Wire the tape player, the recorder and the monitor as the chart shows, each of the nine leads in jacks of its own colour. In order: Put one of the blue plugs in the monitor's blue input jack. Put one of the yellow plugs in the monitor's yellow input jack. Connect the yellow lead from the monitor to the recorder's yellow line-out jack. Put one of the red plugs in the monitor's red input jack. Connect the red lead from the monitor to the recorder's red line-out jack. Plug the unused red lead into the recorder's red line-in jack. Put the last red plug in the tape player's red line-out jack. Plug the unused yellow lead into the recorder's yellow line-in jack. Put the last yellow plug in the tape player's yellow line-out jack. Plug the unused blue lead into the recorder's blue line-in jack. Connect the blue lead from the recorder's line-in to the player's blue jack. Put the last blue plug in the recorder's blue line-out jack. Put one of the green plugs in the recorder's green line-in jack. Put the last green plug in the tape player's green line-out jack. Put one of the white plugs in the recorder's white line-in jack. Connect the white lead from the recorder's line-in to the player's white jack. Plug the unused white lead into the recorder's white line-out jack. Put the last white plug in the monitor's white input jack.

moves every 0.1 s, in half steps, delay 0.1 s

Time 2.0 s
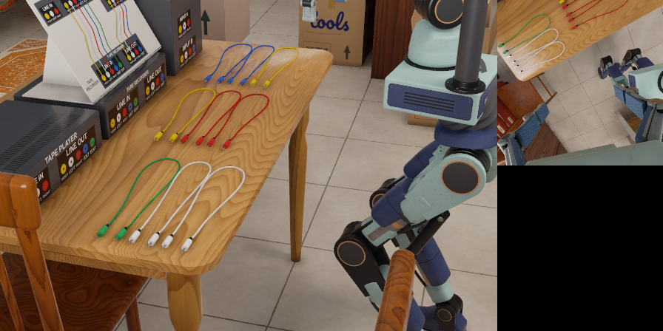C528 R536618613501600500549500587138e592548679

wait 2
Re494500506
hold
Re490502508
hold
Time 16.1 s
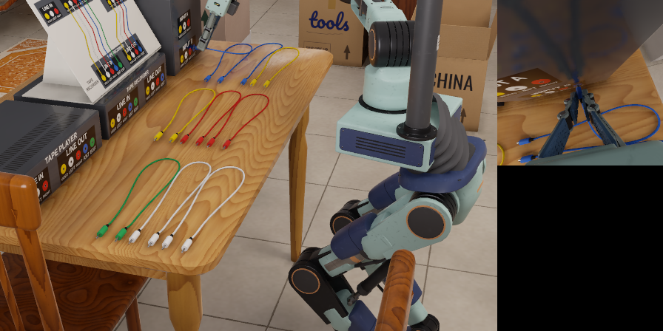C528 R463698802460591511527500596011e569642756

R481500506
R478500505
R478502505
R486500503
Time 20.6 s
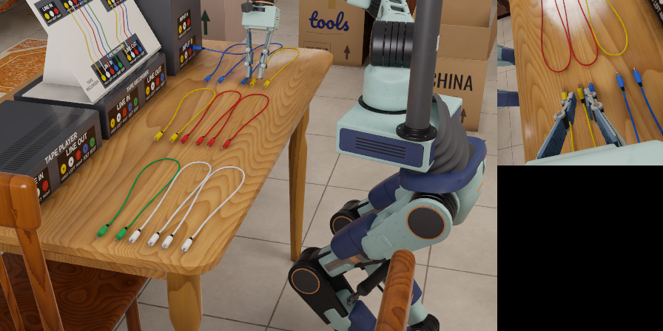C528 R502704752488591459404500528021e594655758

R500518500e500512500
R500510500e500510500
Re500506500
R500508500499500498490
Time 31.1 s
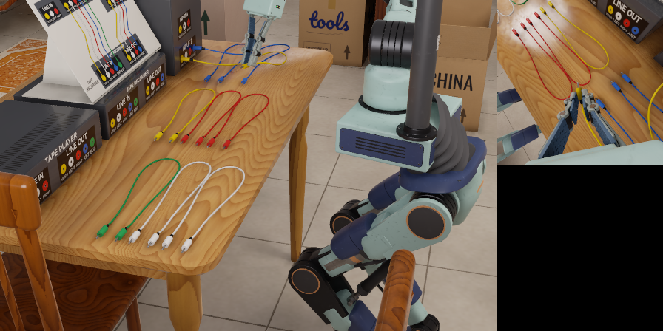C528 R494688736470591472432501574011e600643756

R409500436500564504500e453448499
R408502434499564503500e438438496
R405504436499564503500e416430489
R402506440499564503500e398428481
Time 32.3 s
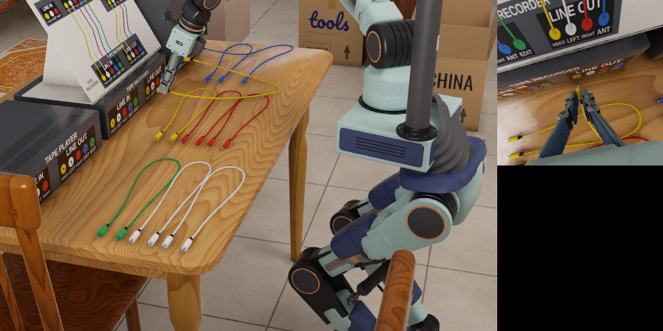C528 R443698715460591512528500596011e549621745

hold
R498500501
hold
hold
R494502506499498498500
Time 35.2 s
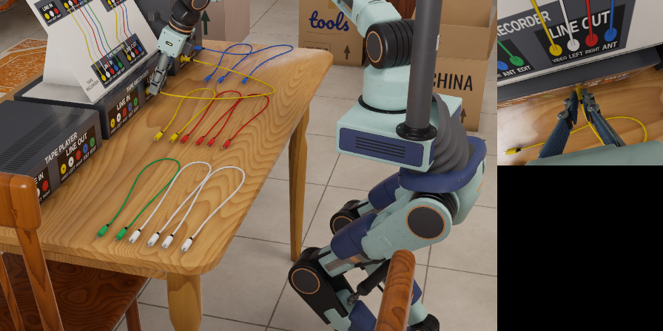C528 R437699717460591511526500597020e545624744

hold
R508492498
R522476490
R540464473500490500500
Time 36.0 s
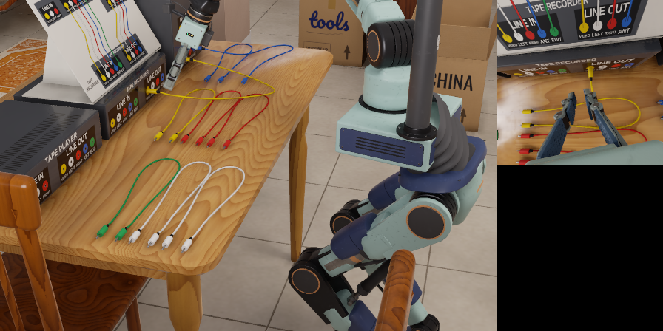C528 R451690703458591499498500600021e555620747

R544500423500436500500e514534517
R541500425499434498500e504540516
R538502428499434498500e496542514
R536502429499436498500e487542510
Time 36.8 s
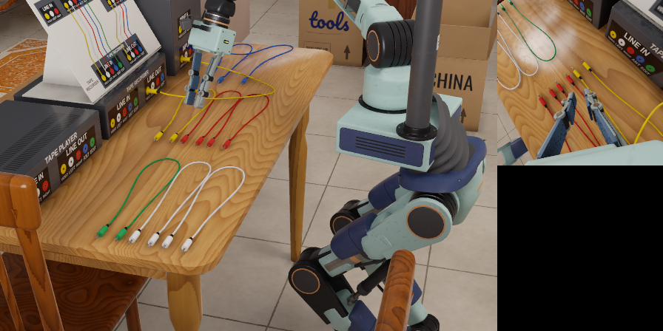C528 R467690673474591467421499561021e554633751

R535518423500448500500e455532489
R533520436500460500500
R525522454499476498500
R516518475499490498500
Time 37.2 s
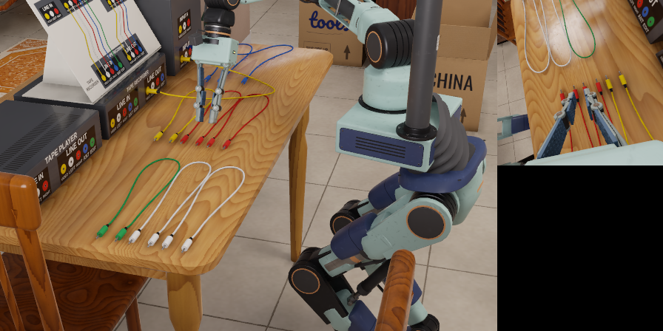C528 R474694658487591460405499530021e544639748

R506514490
R501508497
hold
hold
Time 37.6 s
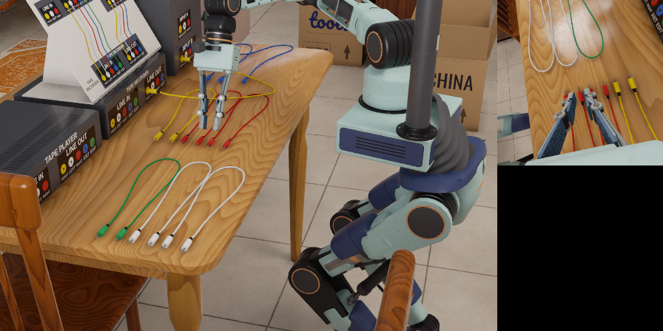C528 R476697655489591460404500528021e543640748

hold
R505520504
R510538506
R509540504
R501532502e502518503
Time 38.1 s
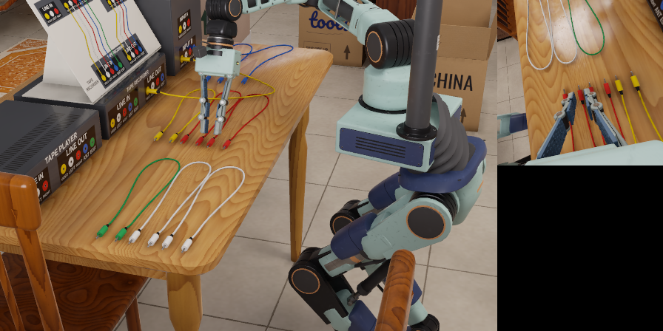C528 R477702656489591459404500528021e544643749

R500524500e498516501
R500518500e502512503
hold
R500510500502500499490
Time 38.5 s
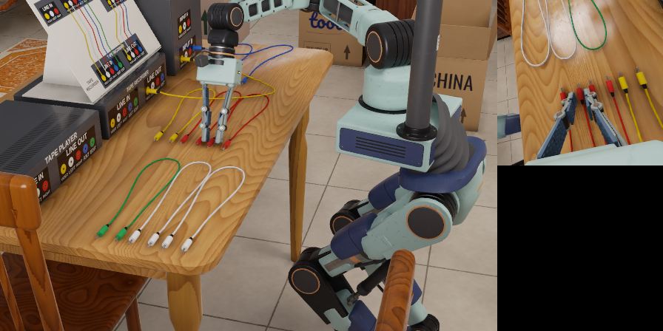C528 R477705656488590459404500528021e544645749

R500510500502500499490
R500510500500500500490
R498510501500502500493
R498510501500500500494
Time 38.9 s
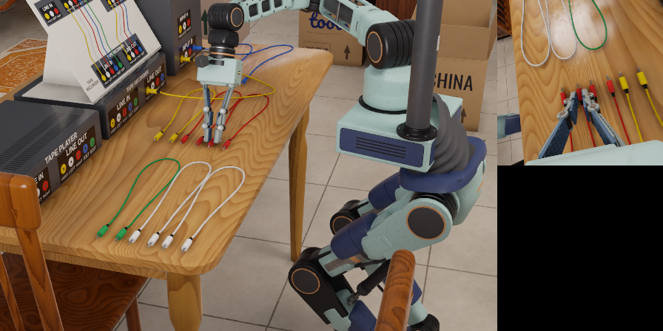C528 R477706656488590459404500528012e544645749

R500510500502500499494
R498510501502500499494
hold
hold
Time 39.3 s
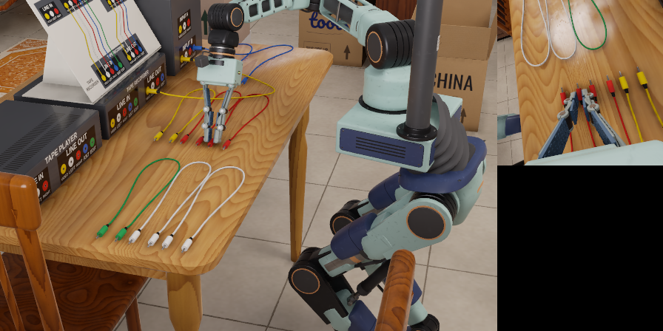C528 R477706656488590459404500528011e544645749

R499482503500502500500
R499452507500506500500e510476501
R502420529501514502500e529462507
R504414557500522500500e552460515
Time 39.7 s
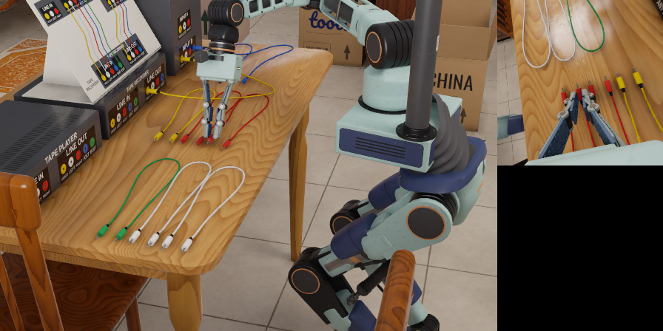C528 R477699657487591460405500531011e547640750

R507436590499528498500e577472523
R504468614499532498500e591492527
R504490626500534500500e597506526
R506500630500536500500e595504518
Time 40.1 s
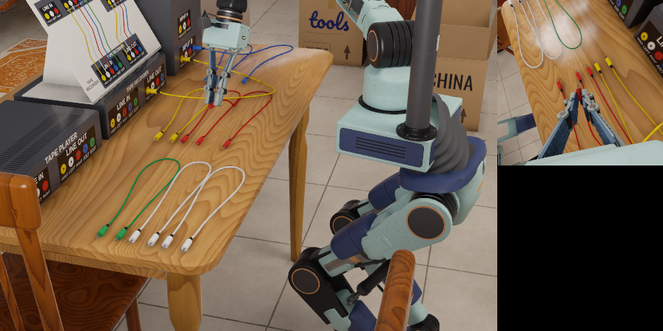C528 R478688678478590463414500551011e566638755

R507502627502540499500e586502511
R506502625502542499500e576500506
R505502628502542499500e569494500
R505502628502544499500e564496499
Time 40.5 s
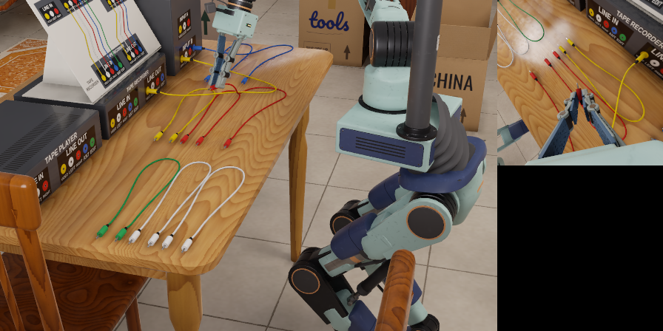C528 R479688705468590471433500574011e584638757

R507502627502546499500e557492496
R505502623502544499500e545492495
R504502626502544499500e534494495
R503502624502544499500e529492495
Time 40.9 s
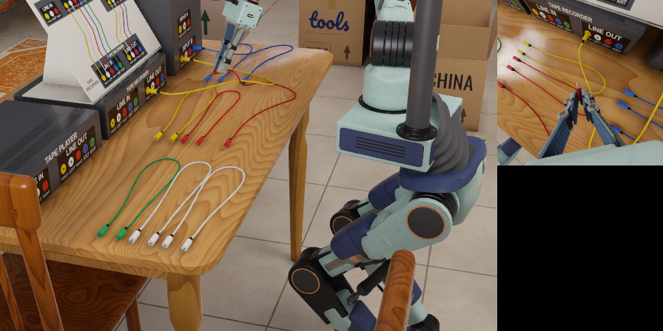C528 R480688733461591483461501592011e594637756

R504502626503544501500e522490495
R501500625503542501500e510492497
R502502623500540500500e503494498
R499502626500540500500e493492499
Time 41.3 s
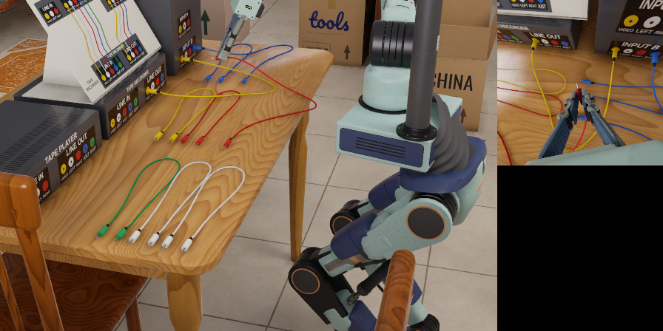C528 R481689756458591494488501599011e596636755

R488510619503536501500e479498503
R472518614503534501500e456504506
R449532590503530501500e438510507
R435538564503524501500e423512506
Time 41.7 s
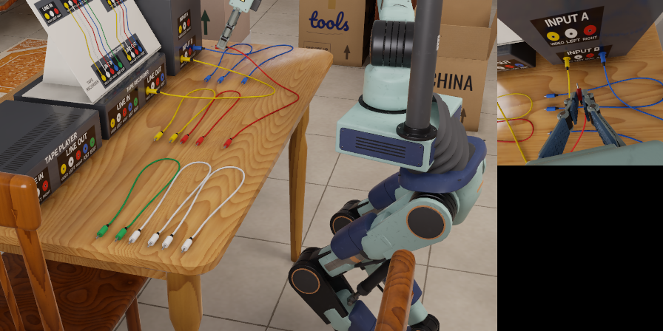C528 R477691786458591506518502598011e587637757

R437536535504516500500e433514503
R452528517503508501500
R471514505
R485504502
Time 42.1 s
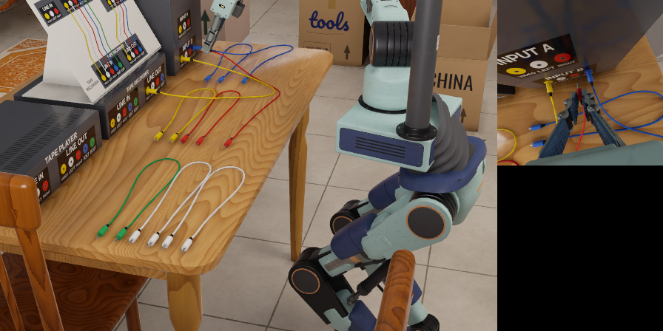C528 R466698793460591511528501596011e576640757

R493500499
hold
hold
hold
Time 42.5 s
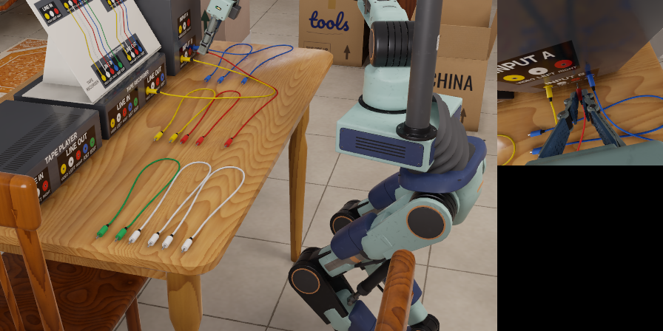C528 R464698793459591512528500596011e575640757

R491498500
R484498500499500498500
R485500502
R488500502502500499500
R490500503
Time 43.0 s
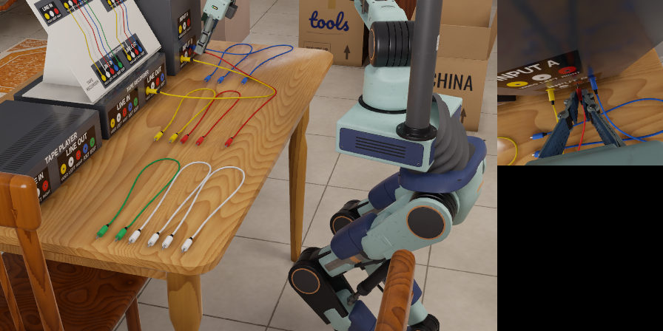C528 R462698793460591511528501596011e572640757

R488500502
hold
hold
hold
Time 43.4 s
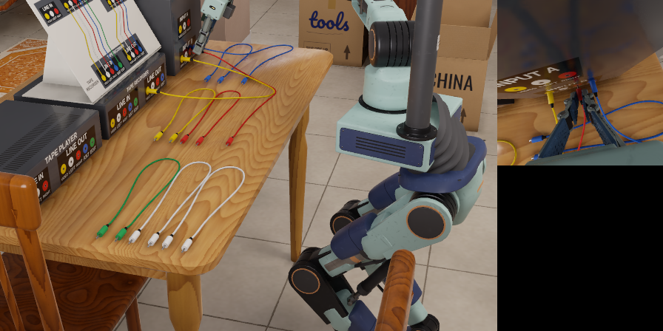C528 R460698794461591512528500596011e570640756

hold
R489500501
R482500505
R479500507
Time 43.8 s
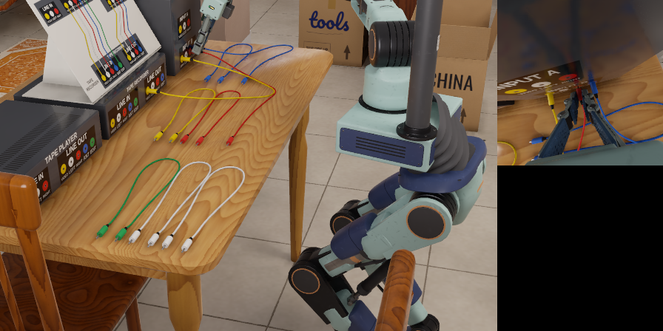C528 R460698794461591511528500596011e568640756

R474502507
hold
hold
R492500502
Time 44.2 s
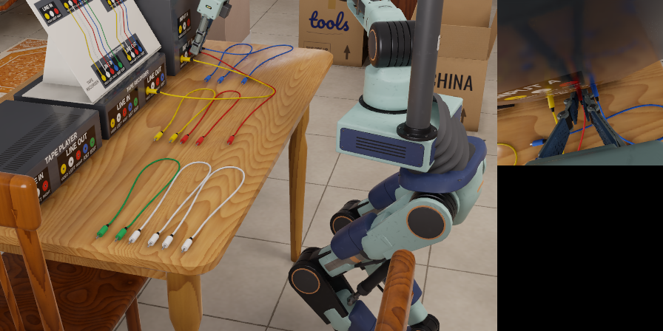C528 R458699795462592511528500596011e566640756

R498498501
R500498500e514508504
R502498499
R502498499
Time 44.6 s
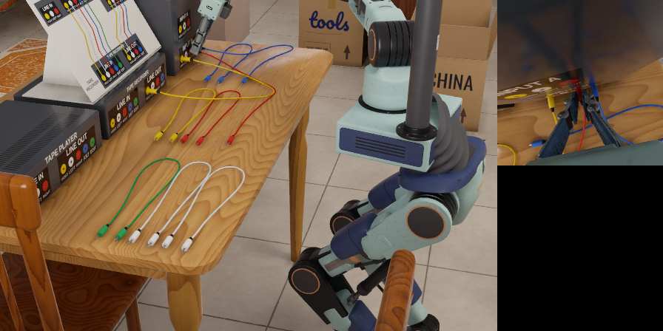C528 R458699795460591512528500596011e568640756

hold
hold
R502498499500500500510
hold
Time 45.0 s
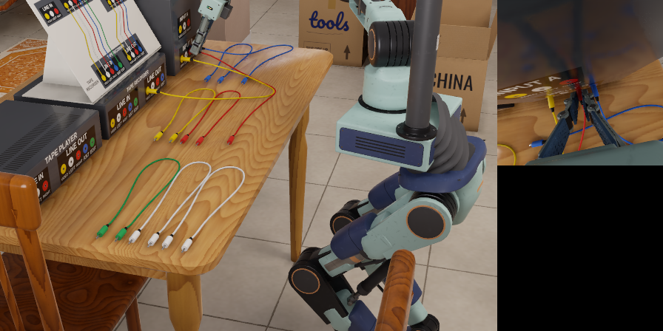C528 R459698795460591512528500596014e568640756

hold
hold
R510492494
R526474485
